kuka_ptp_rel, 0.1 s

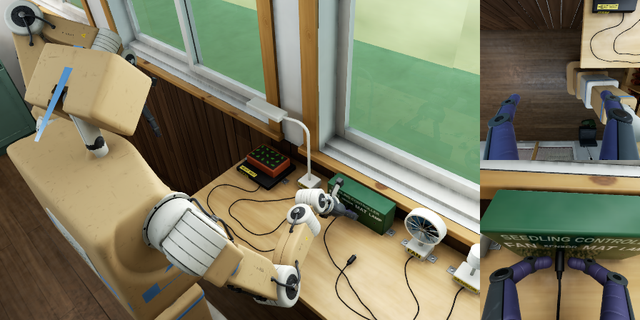R joints 23 12 -27 80 0 -58 120, 570 -237 37, 68 -3 -73, -4 -100 0, 21, tips 0 -19 130, 0 19 131. L joints -16 141 24 134 -52 32 -106, 277 343 296, 0 0 -100, 0 -100 0, 126, tips 0 75 146, 0 -74 147. Torso joints 651. Base. Camera -181 -715 1058, 46 59 -66, 71 -69 -13

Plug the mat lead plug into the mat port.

R: PTP_REL {A1 -0.88, A2 0.41, A3 0.31, A4 3.26, A5 -0.05, A6 -2.30, A7 -0.09}
R: GRIP(24.3)
R: SET_thumb({thumb_x 0.0, thumb_y -1.3, thumb_z 0.0})
R: SET_index({index_x 0.0, index_y 1.3, index_z 0.3})
